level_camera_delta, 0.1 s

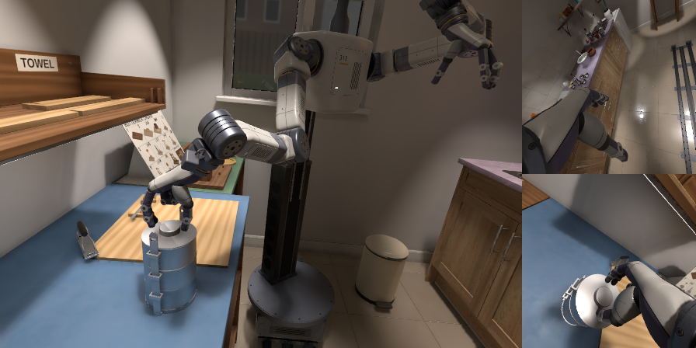R -167 308 521, 0 100 -1, -98 1 19, 55, tips 15 13 124, 24 81 125, 6 85 126, -10 41 64, -22 40 58. L 499 -22 745, 0 100 0, -57 0 83, 96, tips 15 12 123, 21 -106 124, 4 -106 125, -13 -107 122, -28 -104 102. Base. Camera 495, 3 34 94, 100 -8 0

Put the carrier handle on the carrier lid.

R498460501500500500498t500500500i500500500m500497500r500500501l501500501 L500500500 B500500500
